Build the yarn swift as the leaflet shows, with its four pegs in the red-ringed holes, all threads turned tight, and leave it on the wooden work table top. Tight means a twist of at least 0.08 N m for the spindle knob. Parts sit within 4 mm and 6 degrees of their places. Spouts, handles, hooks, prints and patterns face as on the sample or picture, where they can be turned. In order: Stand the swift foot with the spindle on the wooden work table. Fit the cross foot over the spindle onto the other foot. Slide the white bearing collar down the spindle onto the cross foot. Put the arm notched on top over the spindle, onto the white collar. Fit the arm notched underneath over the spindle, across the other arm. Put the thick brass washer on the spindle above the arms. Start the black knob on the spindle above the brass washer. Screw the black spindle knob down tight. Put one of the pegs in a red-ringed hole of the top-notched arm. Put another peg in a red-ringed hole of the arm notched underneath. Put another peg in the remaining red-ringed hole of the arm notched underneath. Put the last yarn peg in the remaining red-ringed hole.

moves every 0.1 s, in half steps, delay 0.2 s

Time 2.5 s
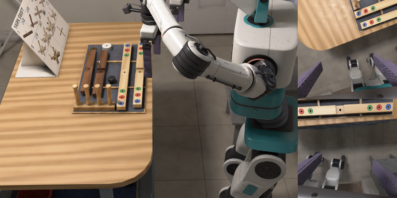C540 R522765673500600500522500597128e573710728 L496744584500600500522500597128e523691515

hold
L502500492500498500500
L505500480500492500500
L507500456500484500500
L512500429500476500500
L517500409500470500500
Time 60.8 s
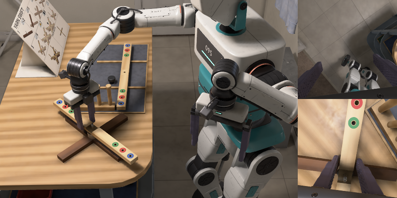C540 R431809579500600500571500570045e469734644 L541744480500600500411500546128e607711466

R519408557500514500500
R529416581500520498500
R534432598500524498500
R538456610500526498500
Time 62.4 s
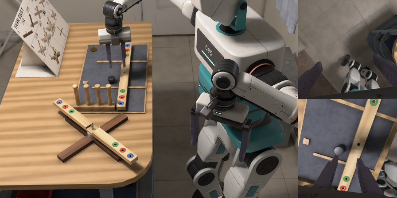C540 R459799658500600499599500511045e506733717 L541744480500600500411500546128e607711466

R514526543500510500500
R509516524500506500500
R505508512
R502504506
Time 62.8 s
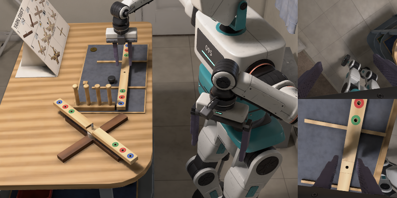C540 R464808673500600500600500499045e519737724 L541744480500600500411500546128e607711466

hold
R500500500500502500500
hold
hold
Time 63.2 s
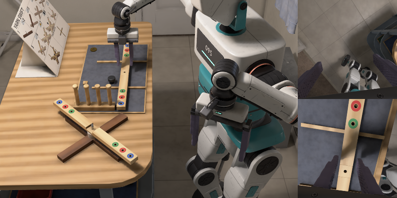C540 R464809675500600500600500498045e521737724 L541744480500600500411500546128e607711466

R500506502
R500514502
R500524500
R500530500
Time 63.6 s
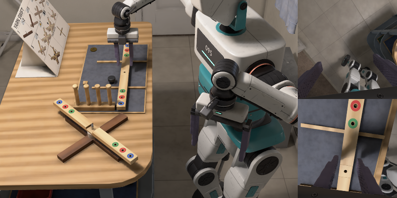C540 R464810675500600500600500497045e521737724 L541744480500600500411500546128e607711466

R500526500
R500518500
R500510500
hold
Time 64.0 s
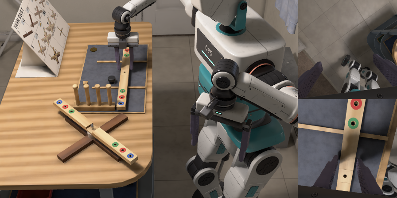C540 R464815675500600500600500497045e521737724 L541744480500600500411500546128e607711466

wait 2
R500500500500500500460
R500500500500500500460
R500500500500500500460
hold
R500500500500500500460
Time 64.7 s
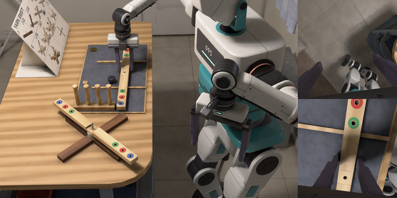C540 R464817675500600500600500497045e520737724 L541744480500600500411500546128e607711466

hold
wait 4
R500484500
R500466500
R500436496
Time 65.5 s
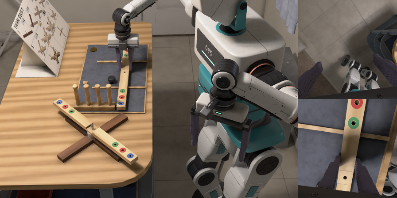C540 R464816675500600500600500497035e520737724 L541744480500600500411500546128e607711466

R502406494500502500500
R505386484500504498500
R510382471500506498500
R515400453500508500500
